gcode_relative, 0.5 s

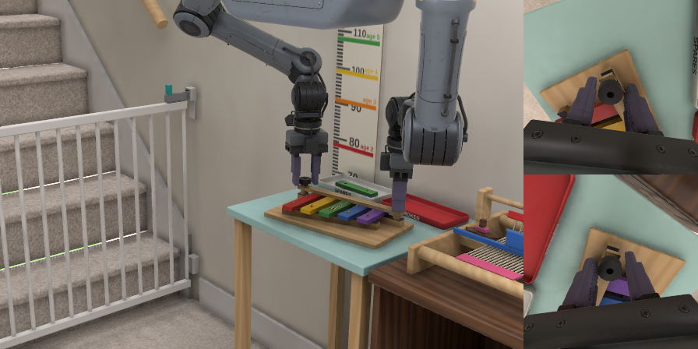R 342 42 69, 0 0 -100, -78 -63 0, 38. L 305 299 69, -1 0 -100, 88 -48 -1, 38. Base. Camera -933 -908 622, 64 71 -30, 74 -67 1

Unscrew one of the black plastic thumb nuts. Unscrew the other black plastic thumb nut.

T1 G91 G1 X-0.2 Y0.0 Z-0.4 A0.1 B-0.1 C-56.0 S37.8
T2 G91 G1 X-0.9 Y-0.4 Z-0.6 A-0.3 B-0.1 C-62.8 S37.7
